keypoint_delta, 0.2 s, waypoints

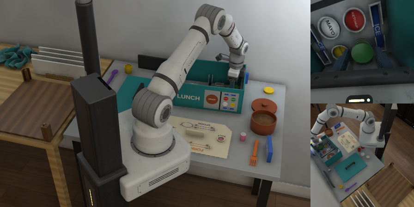R 363 1128 1563, 0 100 0, 39 0 92, 60. Base. Camera 1177, -1 62 79, 100 1 0

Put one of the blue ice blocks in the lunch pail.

R500441500499500500500500500 B500500500
